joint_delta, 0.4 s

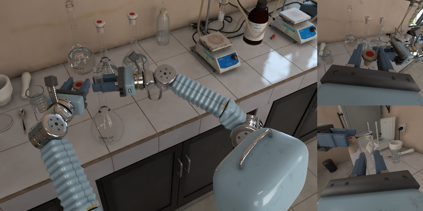R joints -27 28 12 60 41 35 120, 574 156 273, 40 91 -5, 92 -40 0, 26. L joints -2 -1 4 67 30 51 134, 545 216 323, 80 -57 -18, -58 -81 0, 41. Torso joints 238. Camera -173 334 939, 61 -33 -72, -48 -88 0

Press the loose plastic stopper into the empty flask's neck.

R500500500499500501501474 L418621539238354603648490
